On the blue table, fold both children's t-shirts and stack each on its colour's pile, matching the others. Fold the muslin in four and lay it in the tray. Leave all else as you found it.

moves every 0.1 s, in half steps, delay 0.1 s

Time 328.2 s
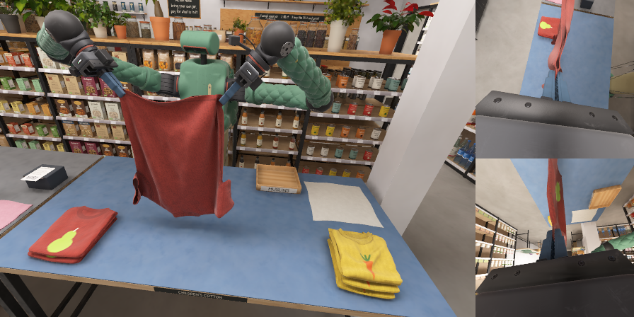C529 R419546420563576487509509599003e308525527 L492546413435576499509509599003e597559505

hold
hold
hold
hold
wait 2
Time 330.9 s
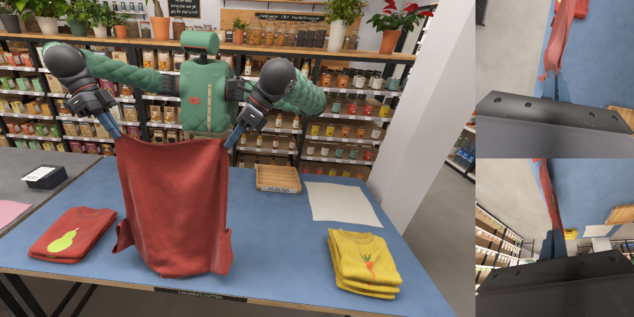C529 R422573398551584482509516598003e321531513 L498573391446584492509515598003e590565499

R503560559496500501500 L503558559496500499500
R503560565497500503500 L505558564496500499500
R505552566496500501500e477512514 L505552566496500499500
R503554568496500501500 L505554569496500499500e540530534
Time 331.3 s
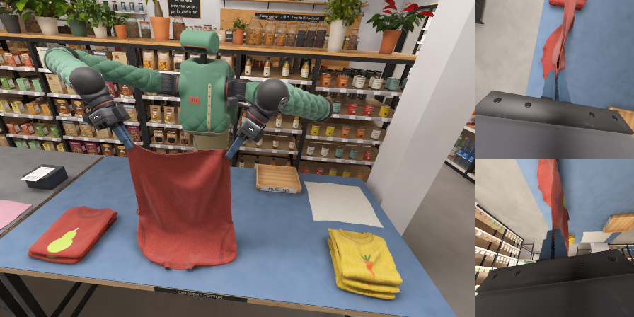C529 R423587410550584479509519598003e312533519 L499586403448584489509519598003e602573508

R503552568496500501500 L503552568497500500500e537524534
R503552568497500503500 L505552566497500500500
R502556566497500503500 L505556566496500499500
R503554565496500501500 L505554566496500499500
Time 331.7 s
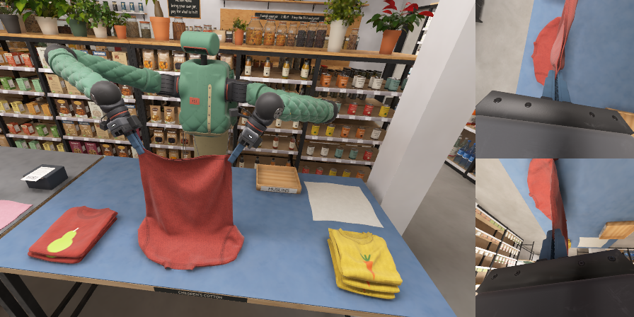C529 R424598424549584477509522597003e306533525 L501599418448584486508522597003e613578518

R503556568496500501500e484508507 L505556566496500499500
R503556568496500501500e490504504 L505556566496500499500
R505554566496500501500 L503554565496500499500
R505558564497502503500 L505558564496500499500
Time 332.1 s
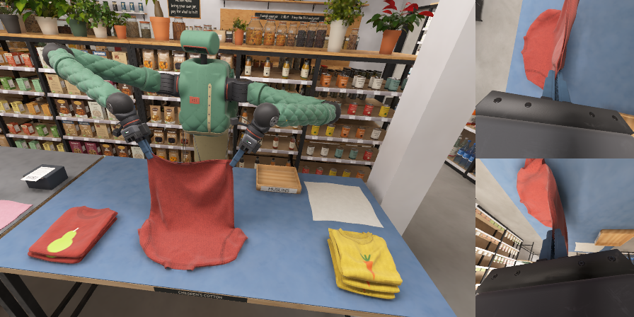C529 R426610437548584474509525596003e303533528 L502610430449584483508525596003e619581525

R503558562497502503500 L505556564
R503556562497500503500e504504496 L506556562496500499500
R503558565497500503500 L505558564
R505556564497500503500 L503554562497500497500e519512530
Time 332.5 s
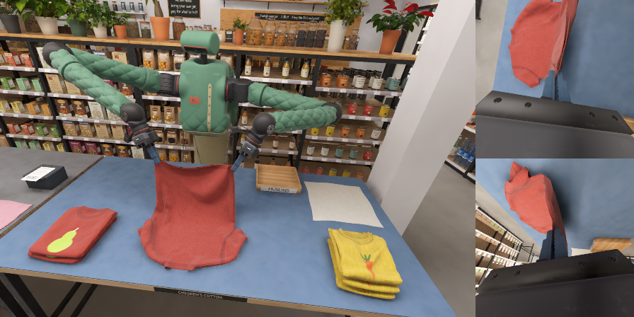C529 R427624452546584471509528596003e301532530 L503625445450584480508528596003e627586538

R505558564497500503500e494534489 L505558564497500497500e517510531
R503558562497500503500e484558487 L503556562496500499500
R503558562497500503500 L503558562496500499500
R503556562496502501500 L503556562497500497500
